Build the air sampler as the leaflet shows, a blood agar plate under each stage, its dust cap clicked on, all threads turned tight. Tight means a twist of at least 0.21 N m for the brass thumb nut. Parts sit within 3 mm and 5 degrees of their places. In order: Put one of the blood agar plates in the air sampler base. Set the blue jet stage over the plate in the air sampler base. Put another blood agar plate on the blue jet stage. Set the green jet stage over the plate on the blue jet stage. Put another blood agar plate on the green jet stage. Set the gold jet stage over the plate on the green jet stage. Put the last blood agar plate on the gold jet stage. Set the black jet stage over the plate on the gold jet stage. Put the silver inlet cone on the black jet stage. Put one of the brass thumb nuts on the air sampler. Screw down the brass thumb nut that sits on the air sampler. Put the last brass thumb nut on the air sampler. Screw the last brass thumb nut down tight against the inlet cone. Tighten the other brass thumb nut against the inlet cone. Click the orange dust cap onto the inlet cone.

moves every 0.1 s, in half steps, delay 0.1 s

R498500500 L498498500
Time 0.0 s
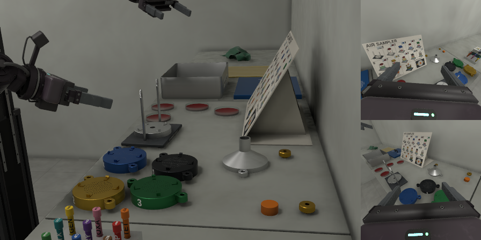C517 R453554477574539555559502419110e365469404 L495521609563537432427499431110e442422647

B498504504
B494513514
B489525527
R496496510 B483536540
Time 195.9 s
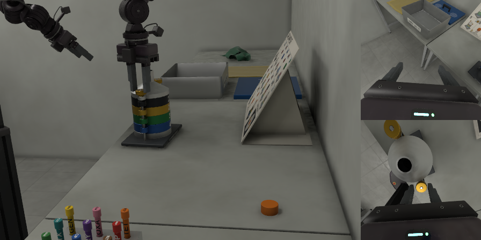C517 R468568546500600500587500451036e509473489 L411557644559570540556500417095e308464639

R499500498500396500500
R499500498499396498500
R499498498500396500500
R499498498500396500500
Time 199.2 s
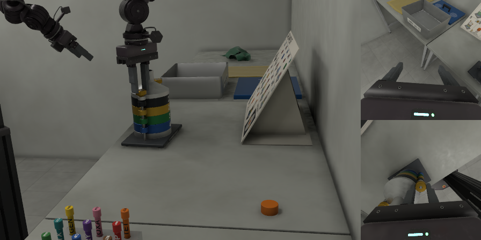C517 R468568546500600500427500432028e508477487 L411557644559570540556500417095e308464639

R499498498500506500500
hold
R499498498500510500500
R498498497500544500500
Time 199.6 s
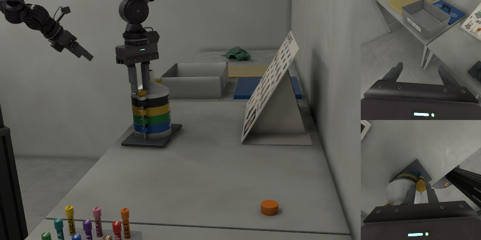C517 R468568546500600500425500434028e508477487 L411557644559570540556500417095e308464639

R498498497500576500510
R498498497500558500508
R498498497500524500500
hold
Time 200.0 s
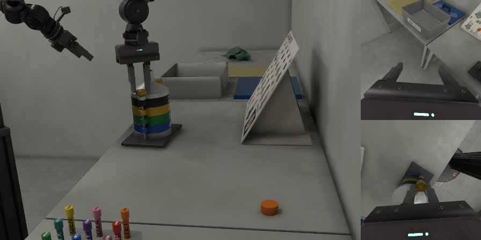C517 R468568546500600500406500466033e507478487 L411557644559570540556500417095e308464639

hold
hold
hold
hold
hold
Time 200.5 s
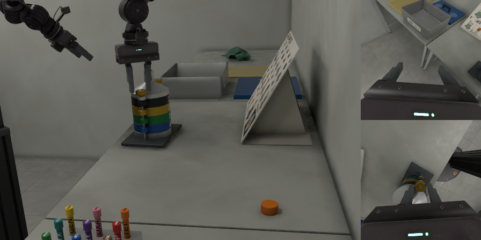C517 R468567545500600500406500467036e507478487 L411557644559570540556500417095e308465639

R499500498
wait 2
R499488498502488499500e503490501
R499472498502470499500e508472507
R500446500500448500500e517446518
R504428507500432500500e521418529
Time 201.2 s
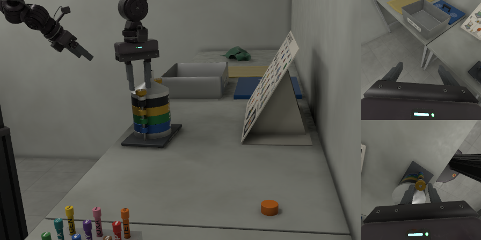C517 R468563545500600501412501453036e509472488 L411556644559570540556500417095e308465639

R524436542500436500500e521412550
R549456578500446500500e513426568
R565476599498452501500e509454573
R570490608500454500500e503478574
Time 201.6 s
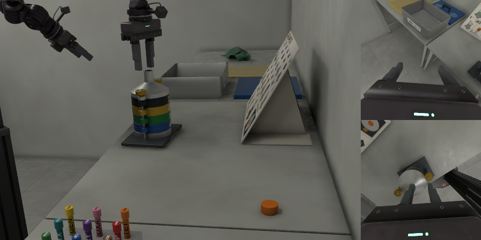C517 R475551557500600501442501418036e512457501 L411557644559570540556500417095e308465639

R570496608502452499500e496490578
R569496603502450499500e490488581
R569494606502444499500
R566494605502434499500
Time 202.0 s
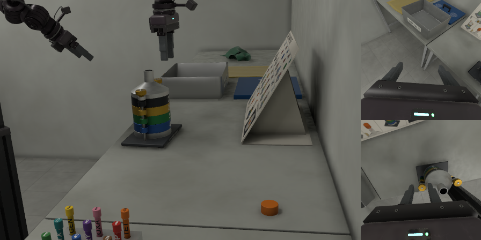C517 R491551581500600500476500403036e511454518 L411556644559570540556500417095e308464639

R553496590502418499500
R533494566502406499500
R491494509501404497500
R452494451501410497500e507472475
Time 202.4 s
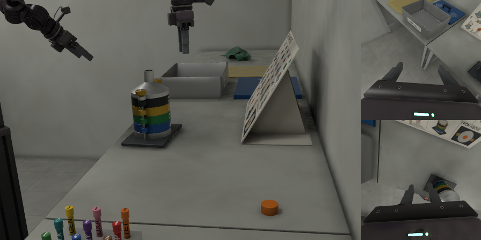C517 R500550599500600500538500407036e507450530 L411557644559570540556500417095e308464639

R426496413502420499500e514474451
R418496399500430500500e515492446
R418502404500424500500e511500455
R428510421500414500500e507496471
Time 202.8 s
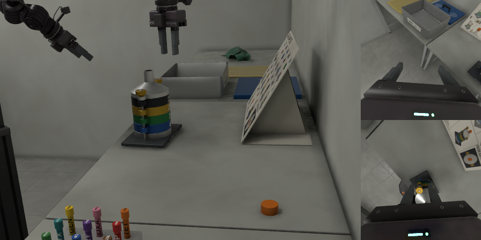C517 R484549581500600500584500445036e510447519 L410556643559570540556500417095e308464639

R456522458500406500500e502498495
R485532494498400501500e496500521
R501536513498402501500e492500534
R505532518500410500500
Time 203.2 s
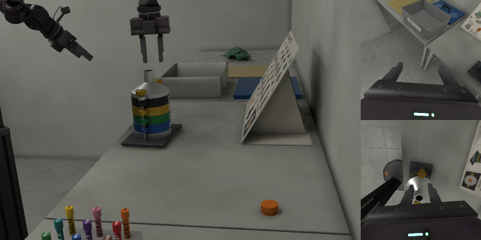C517 R477554575500600500599500515036e510447522 L411557644559570540556500417095e308465639

R505526513500424500500
R502520508500440500500e496512518
R500514504502458499500e502524503
R502508503502474499500
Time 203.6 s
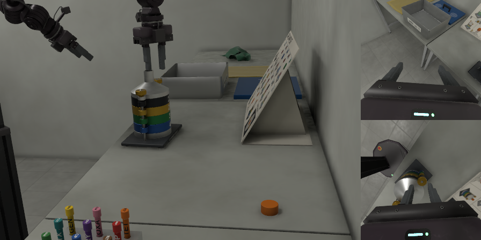C517 R477560578500600500580500559036e509448525 L411557644559570540556500417095e308464639

R502504499500486500500
hold
hold
hold
